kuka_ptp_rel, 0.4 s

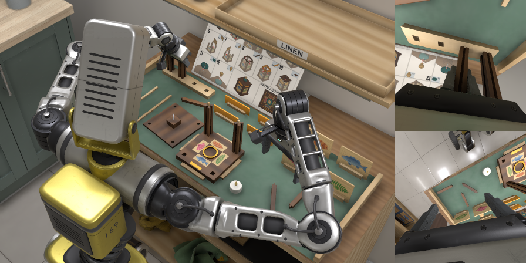R joints 119 74 -86 117 -67 114 -112, 322 -321 261, 0 0 -100, 34 94 0, 110. L joints 92 33 -98 59 83 -56 23, 681 258 90, 50 -4 -87, 10 100 0, 22. Torso joints 361. Base. Camera -459 -611 1235, 56 40 -73, 58 -82 0

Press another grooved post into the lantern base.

L: PTP_REL {A1 1.95, A2 0.92, A3 0.62, A4 2.40, A5 -0.22, A6 -2.34, A7 1.18}
L: GRIP(0.0)
